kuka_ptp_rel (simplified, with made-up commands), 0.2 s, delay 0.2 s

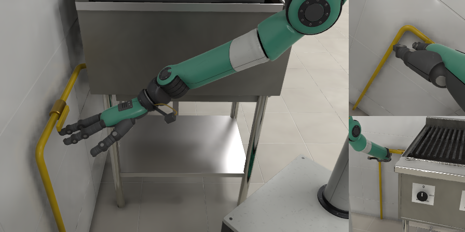R joints 55 19 39 68 -20 -82, 512 -464 616, 23 -15 -96, 81 -51 27, 58, tips 89 108 107, 46 177 119, 8 194 120. Camera 847 179 1246, -54 -60 -59, -75 66 1

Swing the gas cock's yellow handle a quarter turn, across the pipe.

PTP_REL {A1 0.39, A2 -1.08, A3 1.37, A4 11.28, A5 -0.43, A6 -10.73}
GRIP(57.0)
SET_middle({middle_x -0.7, middle_y 0.3, middle_z -1.1})
